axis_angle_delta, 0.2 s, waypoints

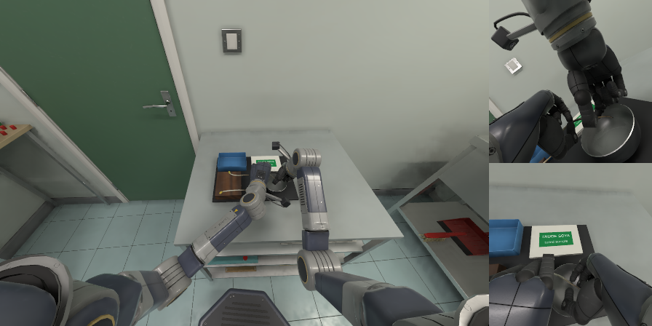R 562 -94 49, -14 46 -88, 86 -38 -34, 5, tips 18 33 106, 18 61 108, 6 43 75, -10 40 66, -22 40 60. L 590 -49 68, 64 -6 -77, -75 16 -64, 0, tips 18 -39 106, 19 -53 107, 7 -45 63, -10 -43 56, -22 -42 51. Base. Camera 114 5 615, 69 5 -72, 7 -100 0

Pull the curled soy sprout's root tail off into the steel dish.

right position: 0.3 -0.1 -0.1; gripper: 0.5; thumb: 0.0 0.0 0.0; index: 0.0 0.0 0.0; middle: -0.1 0.0 0.0; ring: 0.0 0.0 0.0; little: 0.0 0.0 0.0
left gripper: 0.0; thumb: 0.1 -0.3 -0.1; index: 0.1 0.4 -0.3; middle: 0.0 0.0 0.0; ring: 0.0 0.0 0.0; little: 0.1 0.1 0.1
base: 0.0 0.0 0.0
